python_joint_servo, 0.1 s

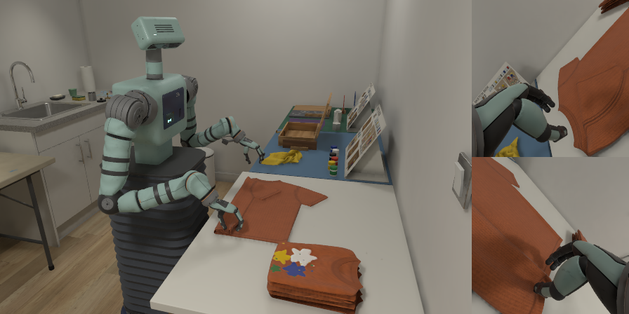R joints -9 20 -17 124 19 -75 46, 375 -221 27, 14 0 -99, 99 -1 14, 36, tips 13 14 104, 17 63 105, 3 62 105. L joints -10 19 -14 139 27 -91 48, 352 217 102, 18 0 -98, -98 1 -18, 38, tips 13 -14 104, 18 -65 105, 4 -64 105. Torso joints 306. Base. Camera 707 -1239 690, -27 90 -35, 96 28 -3
right.servo_j([-0.150, 0.349, -0.290, 2.159, 0.330, -1.318, 0.810])
right.gripper.move(0.036)
right.move_thumb(0.013, 0.014, 0.104)
right.move_index(0.017, 0.063, 0.105)
right.move_middle(0.003, 0.062, 0.105)
left.servo_j([-0.167, 0.340, -0.245, 2.426, 0.466, -1.584, 0.846])
left.gripper.move(0.038)
left.move_thumb(0.013, -0.014, 0.104)
left.move_index(0.018, -0.065, 0.105)
left.move_middle(0.004, -0.064, 0.105)
torso.move(0.306)
base.move(0.000, 0.000, 0.000)

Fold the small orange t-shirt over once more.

right.gripper.move(0.037)
right.move_index(0.018, 0.064, 0.106)
right.move_middle(0.003, 0.065, 0.105)
left.move_middle(0.003, -0.064, 0.105)
